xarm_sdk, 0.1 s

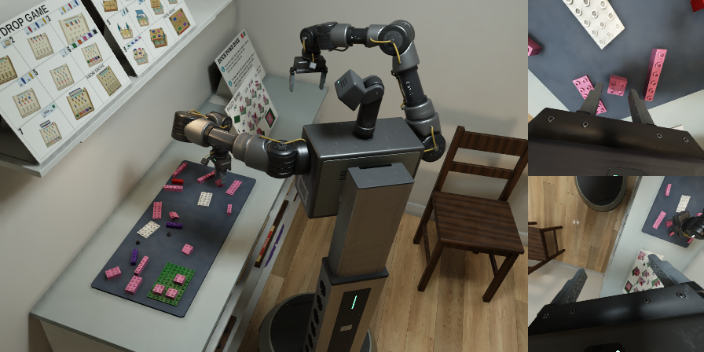R 453 60 1298, 0 0 -100, 0 100 0, 110. L 482 388 853, 0 0 -100, 95 31 0, 46. Base. Camera -1102 649 2266, 73 -21 -66, -22 -97 6
right.set_servo_cartesian([453.4, 60.1, 1298.3, -180.0, 0.0, 180.0])
right.set_gripper_position(850)
left.set_servo_cartesian([482.0, 387.9, 853.5, -179.8, -0.1, 108.1])
left.set_gripper_position(352)
base.move(0.0, 0.0, 0.0)

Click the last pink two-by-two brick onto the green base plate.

right.set_servo_cartesian([452.9, 60.5, 1298.5, -180.0, 0.0, 180.0])
left.set_servo_cartesian([483.1, 387.9, 849.2, -180.0, 0.0, 108.1])
